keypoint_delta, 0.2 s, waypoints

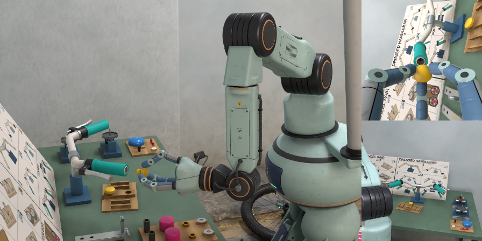R -94 582 1281, -94 4 34, -5 97 -25, 23, tips 0 -18 146, 18 10 146, -16 10 145. Base. Camera 733, 0 33 94, 100 1 0

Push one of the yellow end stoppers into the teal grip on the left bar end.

R494504501500505493499476501t500527483i466481475m532481475 B500500500
